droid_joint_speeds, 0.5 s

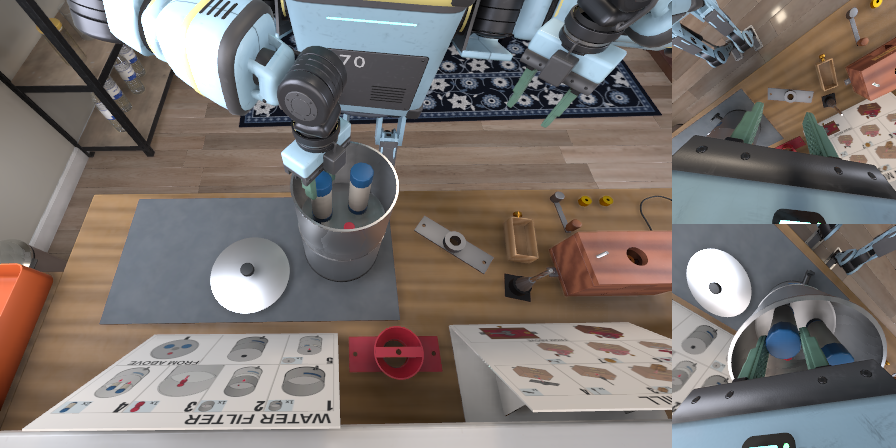R joints 134 22 -103 102 -69 81 18, 437 -56 278, 0 0 -100, -86 52 0, 43. L joints 131 70 -74 133 122 -110 -147, 293 296 365, 0 0 -100, 61 79 0, 56. Torso joints 459. Base. Camera 754 14 750, -45 -6 -89, -13 99 0

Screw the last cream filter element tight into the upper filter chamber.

[0.17, -0.06, -0.23, 0.00, 0.15, -0.19, 2.01, 0.70, -0.02, 0.01, -0.01, 0.01, -0.02, 0.01, -0.01, 0.49, 0.005, 0.000, 0.000, 0.000]
